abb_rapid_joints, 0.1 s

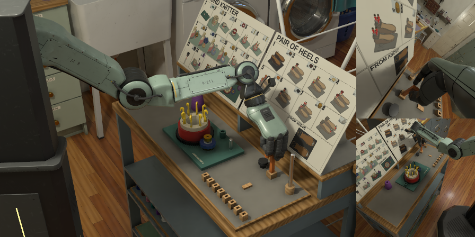R joints 75 41 53 -36 -83 75, 153 -695 110, 0 0 -100, -85 -52 0, 10, tips 20 36 149, 21 77 150, 8 53 89, -13 48 80. Torso joints 706. Base. Camera -1246 -460 1202, 83 3 -56, 0 -100 -5
MoveAbsJ [74.8,40.8,52.6,-35.6,-83.2,75.0], vmax, fine, tool0;
g_MoveTo 9.7;
Set_thumb [19.5,36.2,148.6];
Set_index [20.5,77.2,149.9];
Set_middle [8.3,52.8,89.2];
Set_ring [-13.3,48.1,80.0];
Set_torso [705.7];
Set_base [0.0,0.0,0.0];

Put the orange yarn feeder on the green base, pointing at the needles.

g_MoveTo 4.5;
Set_thumb [19.5,40.2,148.6];
Set_index [21.5,73.2,149.9];
Set_ring [-13.3,48.0,80.0];
Set_base [0.1,0.0,0.0];
